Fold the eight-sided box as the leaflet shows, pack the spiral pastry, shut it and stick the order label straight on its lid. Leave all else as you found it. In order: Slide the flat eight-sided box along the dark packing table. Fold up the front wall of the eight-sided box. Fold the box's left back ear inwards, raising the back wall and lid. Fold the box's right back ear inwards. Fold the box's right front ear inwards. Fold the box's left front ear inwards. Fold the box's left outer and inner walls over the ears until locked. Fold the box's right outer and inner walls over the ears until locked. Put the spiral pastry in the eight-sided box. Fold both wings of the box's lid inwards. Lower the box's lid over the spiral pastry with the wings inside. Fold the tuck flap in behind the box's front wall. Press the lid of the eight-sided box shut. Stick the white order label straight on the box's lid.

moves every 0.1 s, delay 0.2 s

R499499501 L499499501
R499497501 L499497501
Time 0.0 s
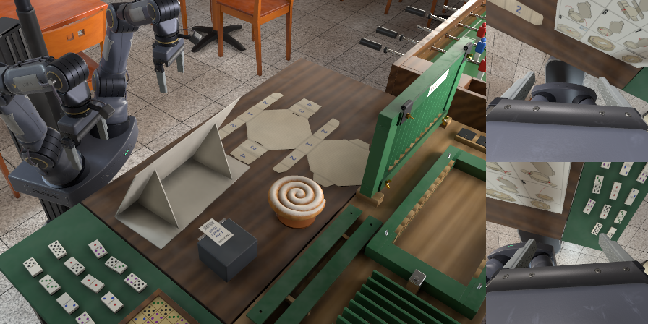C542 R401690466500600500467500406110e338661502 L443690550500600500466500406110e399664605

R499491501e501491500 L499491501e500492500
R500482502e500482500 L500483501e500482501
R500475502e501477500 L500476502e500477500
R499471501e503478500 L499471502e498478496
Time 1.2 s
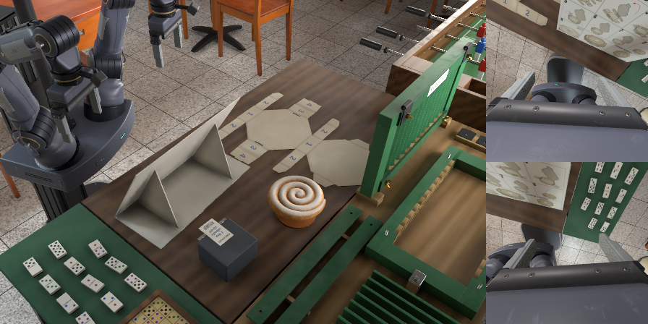C542 R402668466500600500467500406110e339640502 L443668549500600500466500406110e399644605

hold
hold
hold
B501503499
B503509497
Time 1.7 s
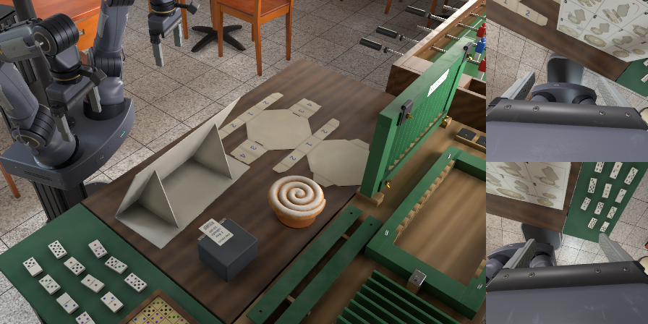C542 R401667466500600500467500406110e338638502 L443668549500600500466500406110e399642605

B505517494
B507524492
B509529490
B511535488
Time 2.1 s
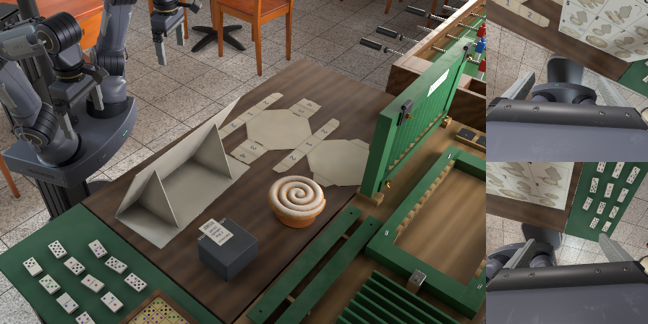C542 R402667468500600500466500406110e340638505 L445668551500600501466501406110e401642608

R500499501 B513541486
B515547484
B517553481
B517556480
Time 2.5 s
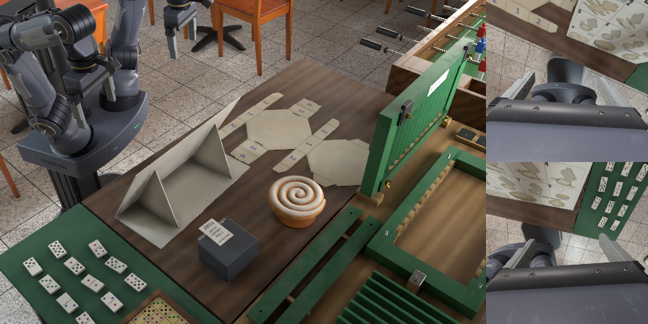C542 R408667480500600500462500407110e346638517 L454668561500600501462501408110e411642617

B519562478
B520564478
B522567477
B522569476
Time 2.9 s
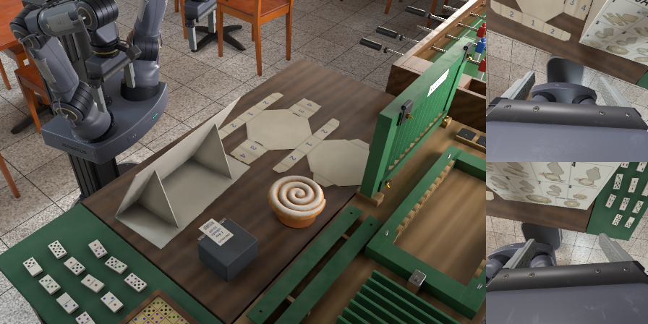C542 R418667496500600500457500410110e357638536 L468668574500600500457500410110e428642632

B522570476
B523573475
B523571476
B524572475
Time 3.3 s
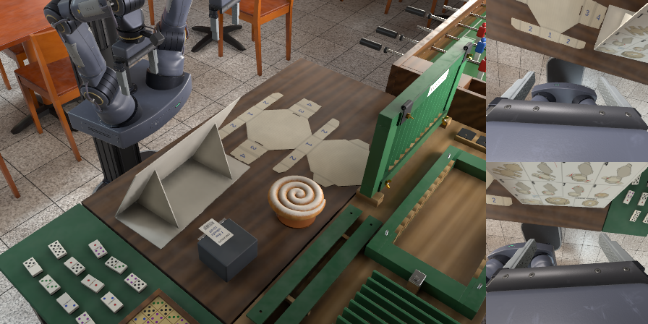C542 R430667515500600500450500413110e373638559 L486668589500600500450500413110e449642650

B523570475
B522569476
B521568477
B520563478
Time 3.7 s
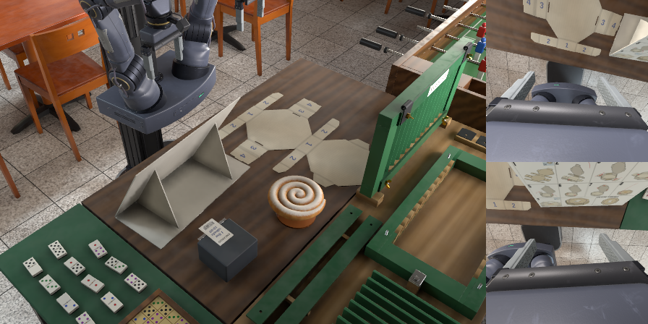C542 R444667533500600500444500417110e390638580 L505668603500600501444500417110e473642666

B519560479
B518555481
B516551482
B515546484
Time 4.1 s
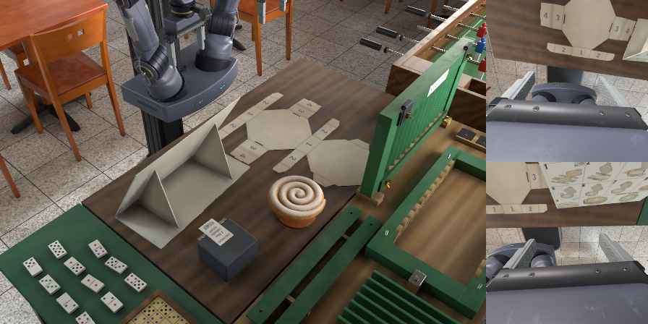C542 R458667548500600500439500421110e407638599 L523668614500600500439500421110e495642679

B512540486
B511535488
B509529490
B507522493
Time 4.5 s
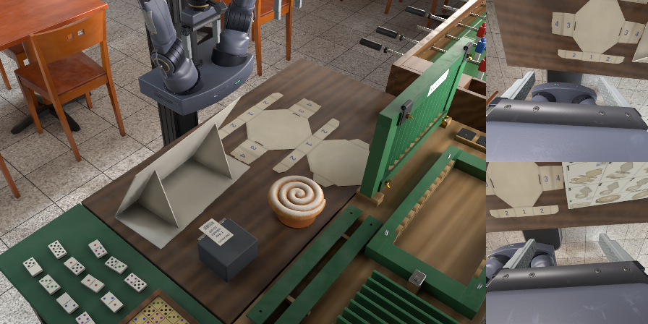C542 R468667558500600500436500423110e420638612 L536668621500600500435500424110e512642688

B504516495
B502508497
hold
hold
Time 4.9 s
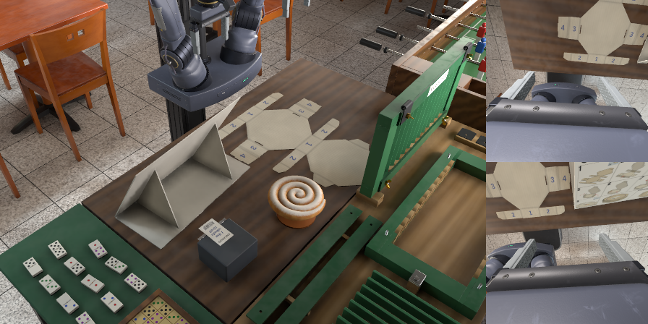C542 R473667563500600500434500425110e427638619 L542668625500600500434500425110e521642692

hold
hold
hold
R508509505500494500460 L497511502500507500460
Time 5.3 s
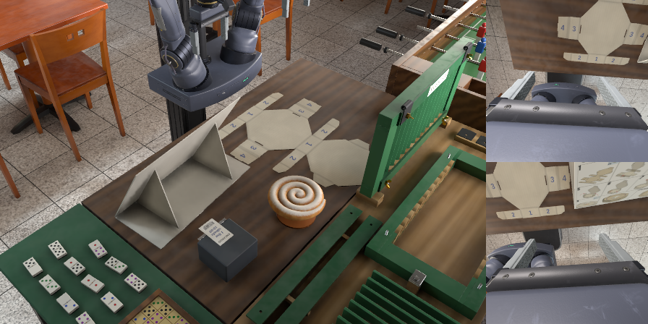C542 R473667562500600500434500425110e427638619 L542668624500600500434500425110e522642692

R518520509501487499500 L494524502500515500460
R530533513501479498500 L490539502500524500460
R536542515501473497500 L488549502499530500460
R539550515501470497500 L487555502499533500468
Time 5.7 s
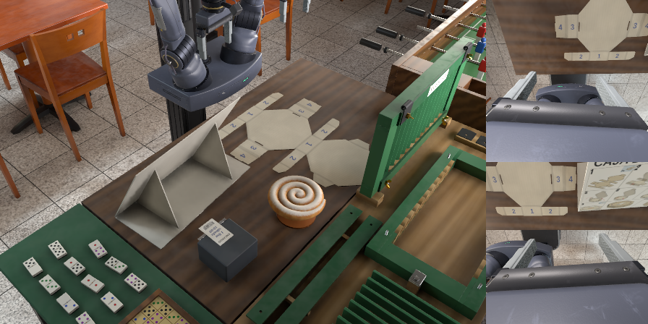C542 R478673564501600501444501417105e427638619 L541674624500600501424501435098e522641695

R538551513501469497500 L487555502500533500500
R537554510501469497500 L486556502500533500500
R533554506501469496500 L487555502500531500500
R530556501501469495500 L488555502499530500500
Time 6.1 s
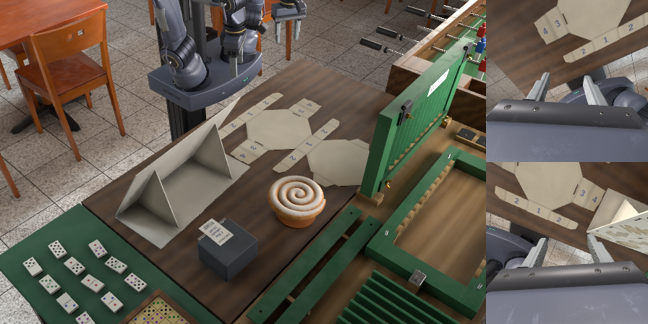C542 R492691569503600504479504402070e430639618 L536695625500600500404500472059e524639702

R528557497501468495500 L488556501500530500500
R526558494500469495500 L488555501500529500500
R524559493499469495500 L488555501500529500500
R522560493499470495500 L488555502499528500500
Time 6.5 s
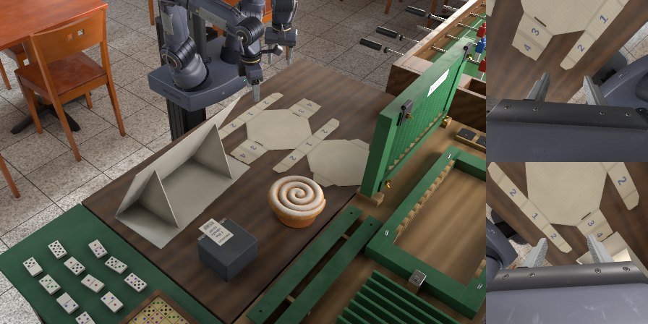C542 R507718570506599508530506405070e439642611 L530721625500600501402500521059e527640701

R521558493499471495500 L489554502499527500500
R516548495499476495500 L491544502500522500500
R511535496499483496500 L494532501500516500500
R505518499499491498500 L496516501499508500500
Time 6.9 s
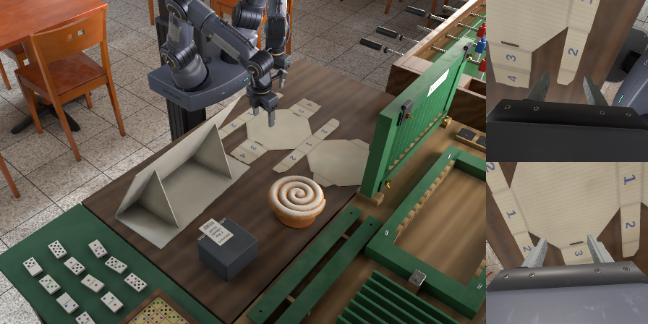C542 R516743567509599511567502426070e450650600 L526744625500600500418500558059e530644693

hold
hold
hold
hold
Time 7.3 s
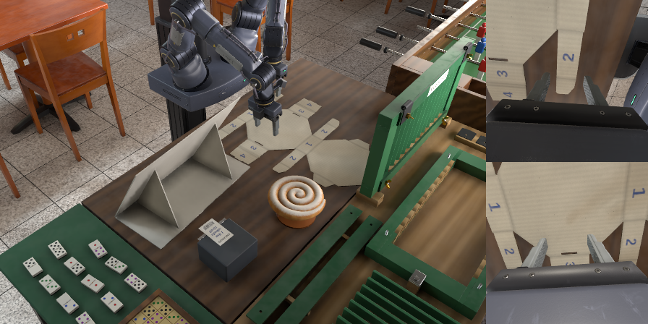C542 R518750566510599511575500434070e453654595 L524751625500600500425501566059e532647689

L500500501
hold
R500498501
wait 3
R499510501 L500508500
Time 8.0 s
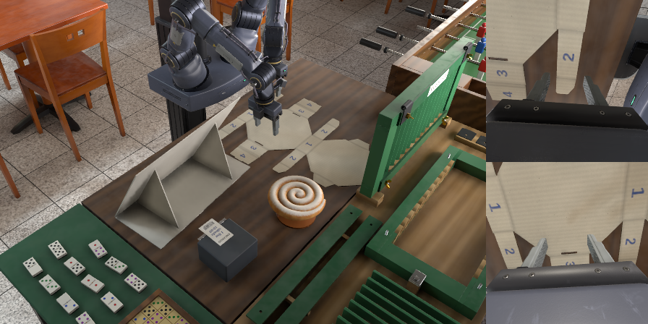C542 R518750566510599511575500434070e453654596 L524751625500600500425500566059e532647689

R499520500 L499517500
R499522500 L499521500
R500516500 L500517501
R499511501 L500512501500500500500
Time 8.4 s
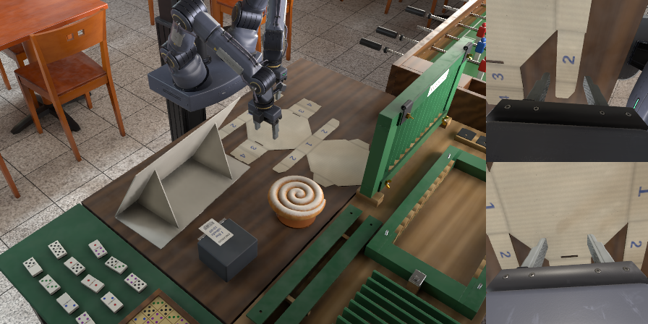C542 R518755566510599511575500434070e454655594 L524756625500600500425500566059e532648687

R499507501 L500507501
R499504501 L499503501
L500502501
hold
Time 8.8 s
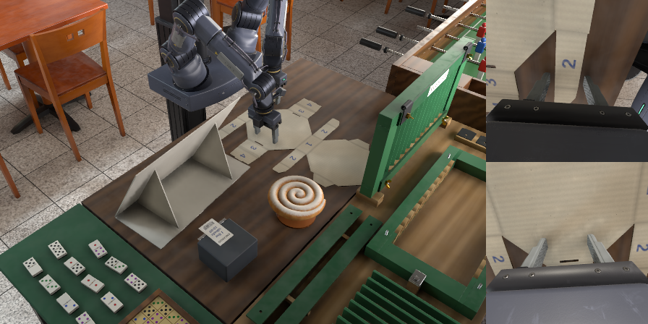C542 R518759566510599511575500434070e456657593 L524760625500600500425500566058e532650684

hold
R501503504 L501500504
R502503508 L502499508
R505503515501500499500 L505498515
R507503522502500498500 L507498520
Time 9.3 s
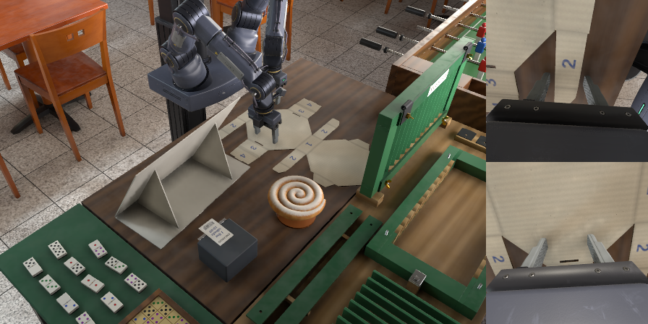C542 R518759566510599511575500434070e456657593 L524760625500600500425500566058e533650684

R509503528503500497500 L510499525
R511503533504500496500 L511499529
R513503537505500496500 L513499534
R514503539506500495500 L513499536
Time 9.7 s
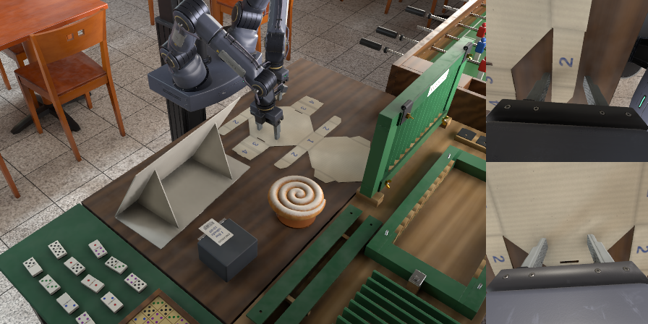C542 R520759573512598513575500434070e456656594 L527760632500600500425500566059e534648690

R514503541506499495500 L514500538
R514503541506499495500 L513500537
R513503538506500495500 L513500535
R512503535505500496500 L512499532
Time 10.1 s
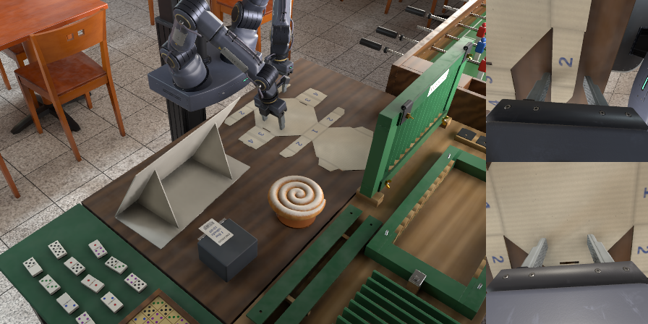C542 R526759587518596520575500434070e456655596 L533760647500600500425500566059e536644701

R510503531504500496500 L510499528
R508503526504500497500 L508499522
R505504519 L505500515
R504504513 L503500510500500500492
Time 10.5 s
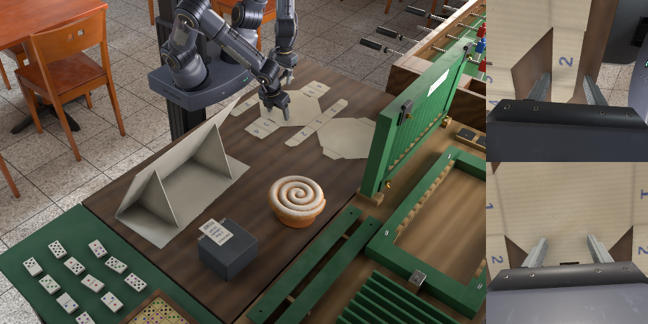C542 R531758600523594526575499434070e457654597 L538760660500600500425500566059e536642712

R502505509 L502501505
R500506505 L500501502500500500478
hold
L500501501
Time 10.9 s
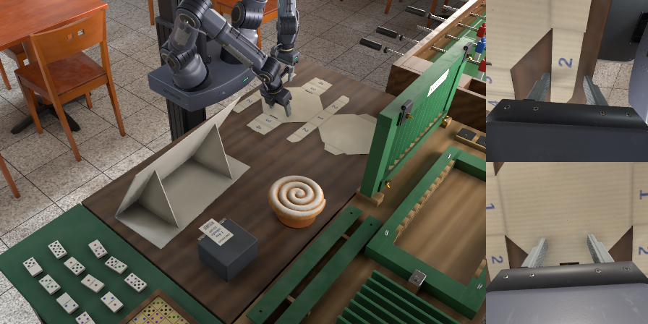C542 R533758605525593528575500434070e458654597 L539760665500600499425500566059e536641716

hold
L500501501501500500500
L500499501504500504500
L500497501509500509500
L500495501514500515500
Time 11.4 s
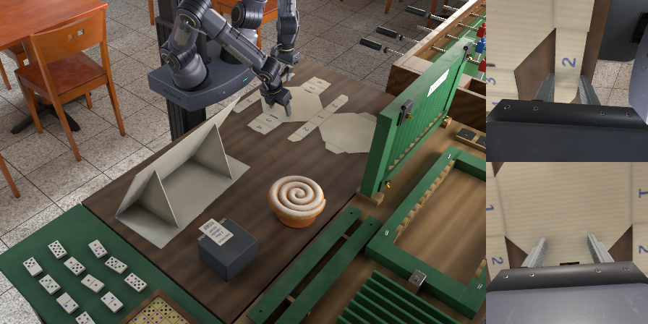C542 R533758605525593528575500434070e458654597 L539760665500600500425500566042e536641715

L500493501518500519500
L501492500520500523500
L501492500522500525500
L501492499522500525500
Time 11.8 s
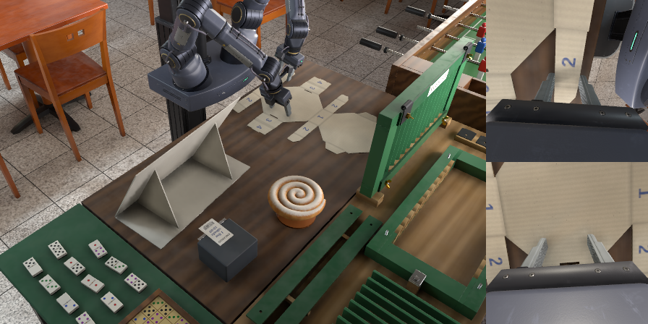C542 R533758605525593528575500434070e458654597 L539758665481597517427474564042e543646710

L501492499522500525500
L501493499519500523500
L501495500516500518500
L500497501509500510500
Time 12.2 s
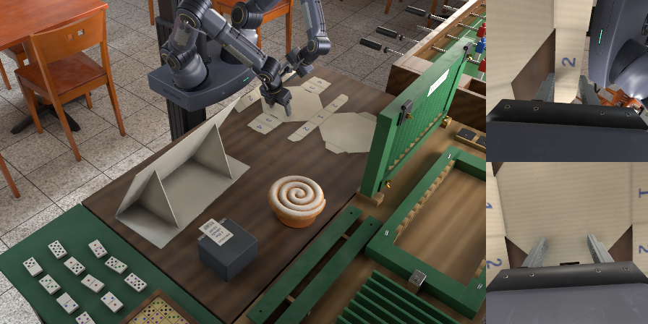C542 R533758606525593528575500434070e458654597 L541755664450575544444433549042e555659695

L499499502502500502500
L497501504493500492500
L496504505485500483500
L495506505481500478500e474461529
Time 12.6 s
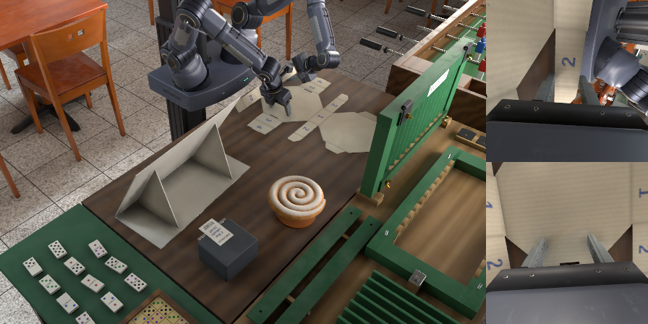C542 R533758606525593528575500434070e458654597 L541753663439560553455420539042e559667689

L496506504482500479514
L498503503489500486500
hold
L500500501
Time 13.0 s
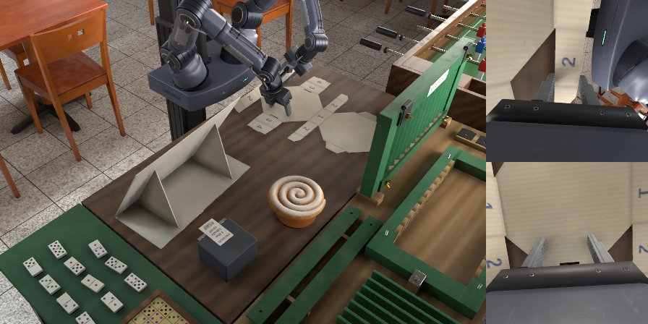C542 R533758606525593528576500435070e458654597 L540756664459584535436447556042e550653700

hold
hold
L502501497499500499500
L501495492496500495500
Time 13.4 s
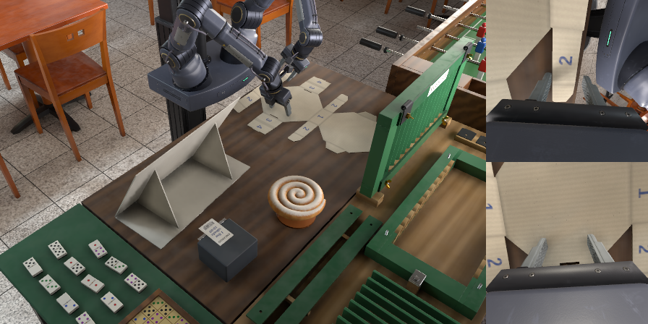C542 R533758606525593528576500435070e458654597 L539755665463587532434451557054e548651702

L498488486491500490500
L487488484484500482500
L479493483478500475495
L475498482475500471500
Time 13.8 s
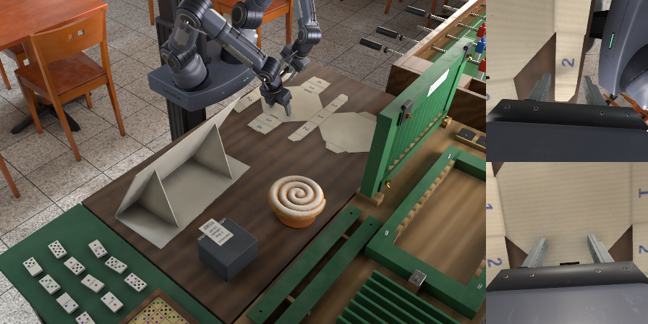C542 R533758606525593528576500435070e458654597 L539754663466590529432455559056e546649704

L475499481475500471500
L477500483478500475500
L480500486480500479500
L484502487483500482500
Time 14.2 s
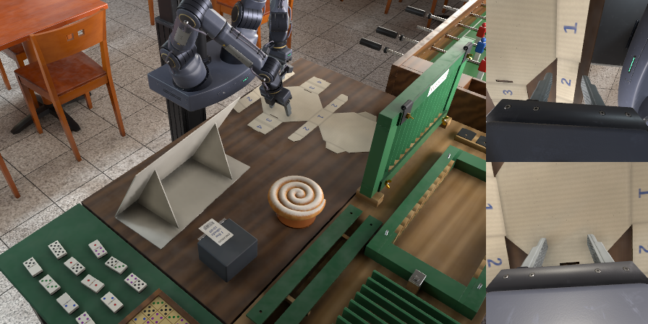C542 R533758606525593528576500435070e458654597 L530752655507600496425508566051e530639713

L490507486487500486500
L497512486492500492500
L501510491496500497500
hold
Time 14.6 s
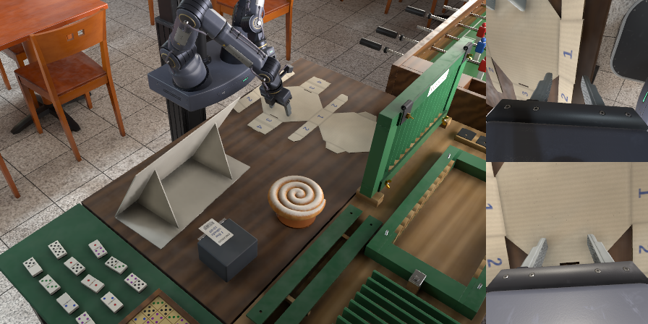C542 R533758606525593528576500435070e458654597 L523753649533590472432543560051e516636708

hold
hold
L502499497500499500500
L504497495
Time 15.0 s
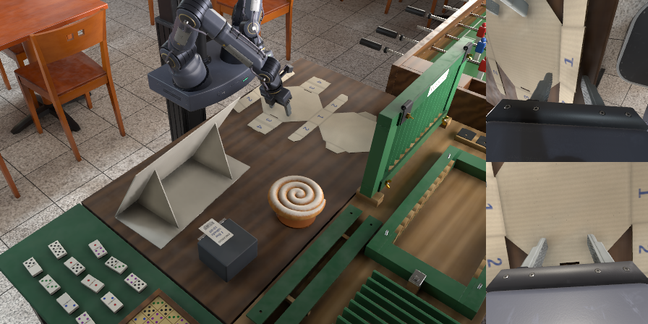C542 R533758606525593528576500435070e458654597 L524756646535588469434547558050e513636703

L504495495
L503494497501500501500
L505492496504499504500
L507490494507499508500
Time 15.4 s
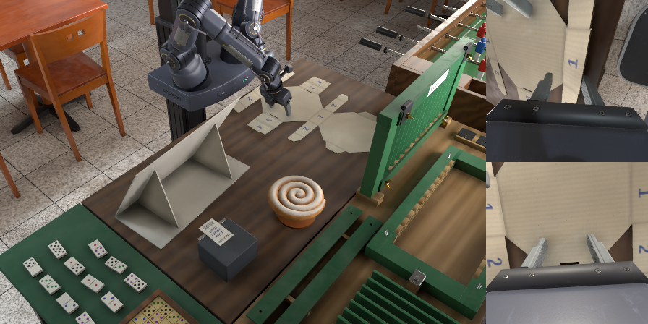C542 R533758606525593528576500435070e458654597 L525755645535589470433546558051e514637703

L509491492510500512500
L511493491512500515500
L513496489514500517500
L514499488514500517500
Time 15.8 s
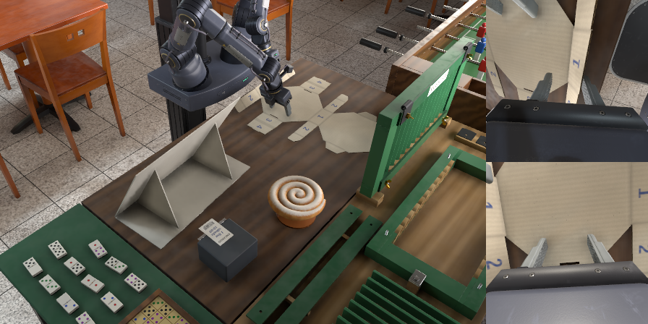C542 R533758606525593528575500434070e458654597 L527752643526594479429533561051e522637706

L514501487510500513500
L515502487507500509500
L513504489
L512507490
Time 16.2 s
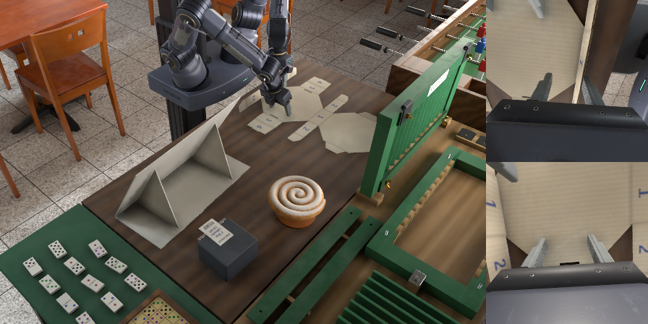C542 R533758606525593528575500434070e458654597 L532751638503600497424504565051e534643701

L508507493
L505506495
hold
L500500500
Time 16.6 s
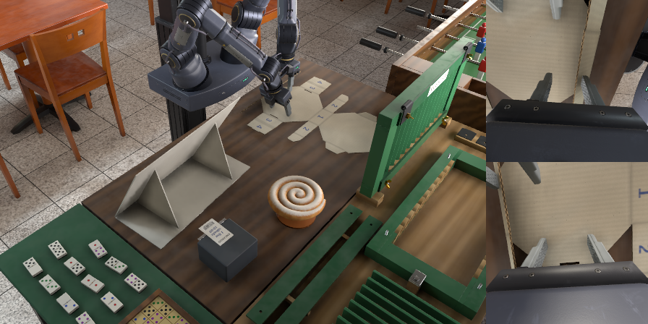C542 R533758606525593528575500434070e458654597 L537753634500600500424500565051e538647696

L496496503
L492493507
L487492511
L487492512500500500507
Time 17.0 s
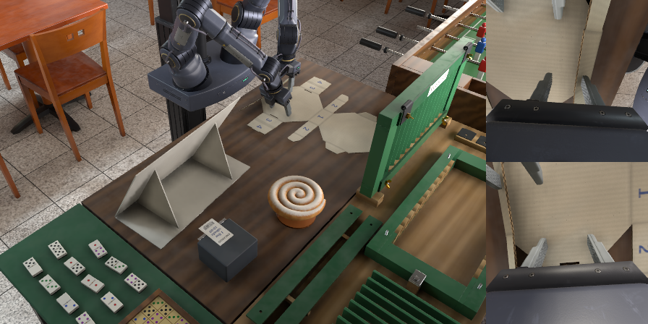C542 R533758606525593528575500434070e458654597 L537753634500600500424500565051e538647696

L496483507
L510474500
L531480492
L549494486
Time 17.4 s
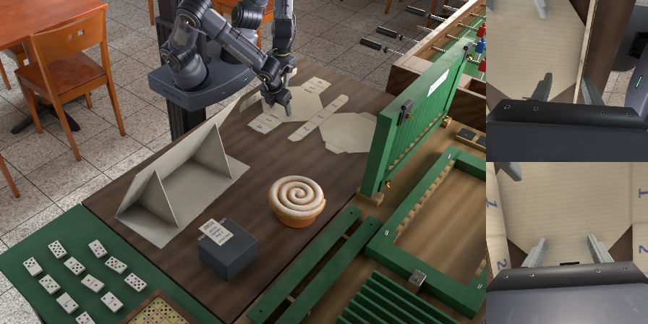C542 R533758606525593528575500434070e458654597 L533749638500600500424500565051e535644701

L557504484
L560505484
L559506484
L559508484
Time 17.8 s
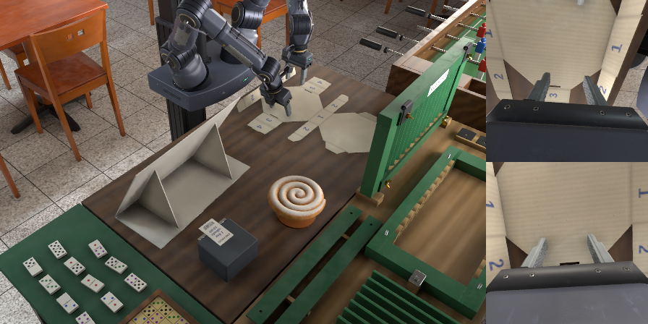C542 R533758606525593528575500434070e458654597 L551744633500600500424499565058e541647700

L558510484
L557511484
L547511486
L537510490
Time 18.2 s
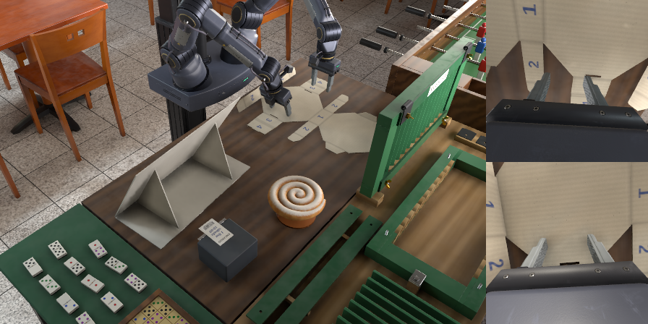C542 R533758606525593528575500434070e458654597 L573747627499600500424499565058e551657693

L520505495
hold
L500499500
hold
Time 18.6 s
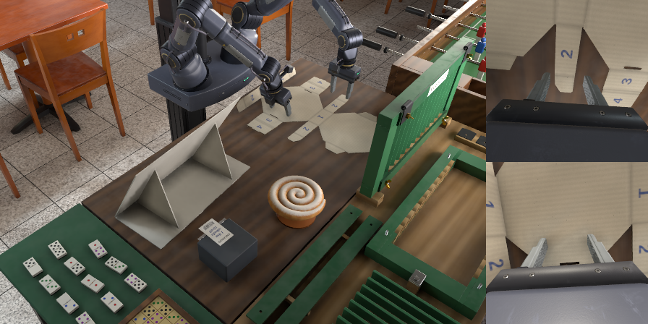C542 R533758606525593528575500434070e458654597 L591751622499600500424499565058e557666687

L499501500
R499507501 L499510500
R499508501 L499520499500501500494
L500522500
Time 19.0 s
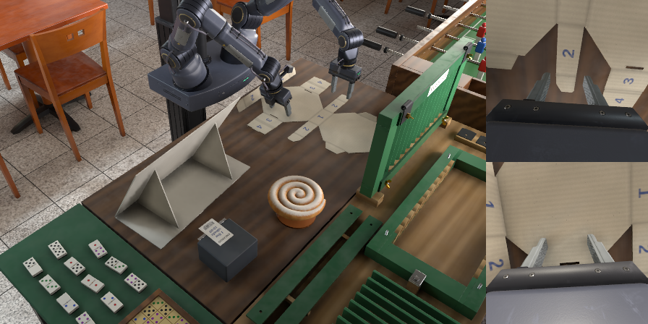C542 R533758606525593528575500434070e458654597 L592752622500600500424500565058e557666687

L500516500500500500478
L500508500
hold
hold
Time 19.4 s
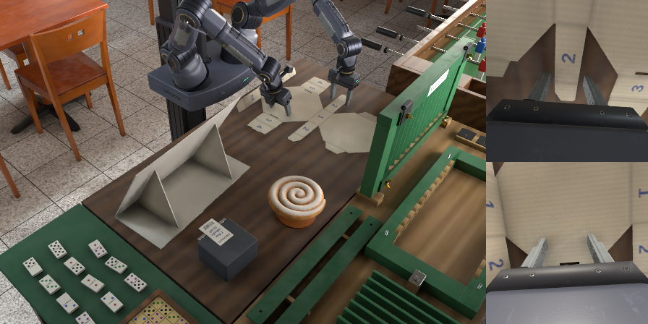C542 R533758606525593528575500434070e458654597 L592759621500600500425500566058e559669685

hold
hold
L499500501500500499500
L499497501503500497500
L499493500508500493500
